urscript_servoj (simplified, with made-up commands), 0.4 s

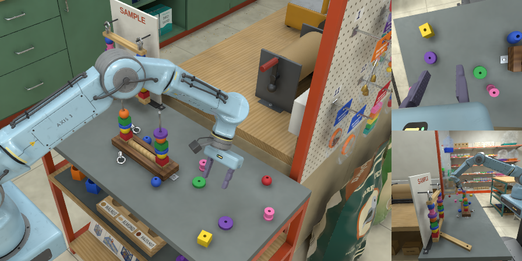R joints 14 60 -16 69 -29 94 -58, 563 -249 111, -50 -5 -87, -9 100 0, 54. Torso joints 576. Camera -66 -765 963, 57 51 -65, 68 -73 2
servoj([0.2417, 1.0399, -0.2774, 1.2104, -0.5107, 1.6377, -1.0127])
rq_move(65)
set_torso([0.576])

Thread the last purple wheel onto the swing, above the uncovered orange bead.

servoj([0.3395, 1.1418, -0.2783, 1.1191, -0.5191, 1.5777, -1.0715])
